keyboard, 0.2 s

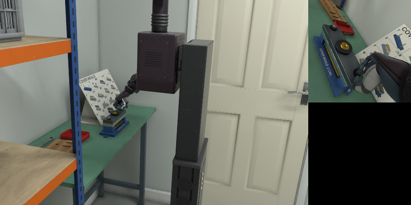R -181 569 1682, 1 100 0, -98 1 -19, 11, tips 14 23 91, 15 56 92, 5 36 62, -8 34 55, -18 33 50. Base. Camera 663, 1 30 96, 100 -4 0

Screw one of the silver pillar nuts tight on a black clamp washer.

> a1 f1 w1 q20 x7 thumb 0 5 0 index 0 -5 0
